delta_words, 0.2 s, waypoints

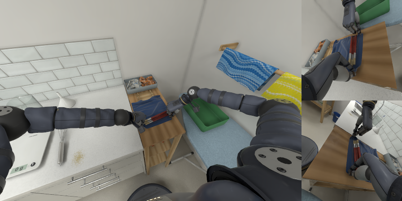R 139 586 420, 0 100 0, -100 0 -9, 0, tips 11 45 124, 17 51 126, 6 45 63, -10 43 56, -22 42 51. L -59 573 342, 0 100 0, -58 0 -81, 0, tips 14 -40 125, 17 -51 126, 6 -45 63, -10 -43 56, -22 -41 51. Base. Head -20 46. Camera 1511, 0 72 70, 100 0 0

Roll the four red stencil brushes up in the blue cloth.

R down 2 away 1 tipaway 0t508536481i508464478m500500500r500500500l501499500 L away 1t505463480i508535480m500500500r500500500l501501501 B500500500
